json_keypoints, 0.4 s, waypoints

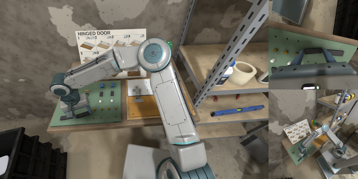R 263 478 19, 0 0 -100, -51 86 0, 68. Base. Camera -1 163 586, 63 10 -77, 16 -99 0
{"arm": {"points": [263.0, 477.9, 139.0, 285.6, 439.8, 19.1, 240.9, 515.4, 18.9]}, "base": [0.0, 0.0, 0.000]}

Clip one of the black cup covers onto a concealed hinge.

{"arm": {"points": [263.0, 477.8, 133.4, 285.6, 439.8, 13.5, 241.0, 515.4, 13.3]}}
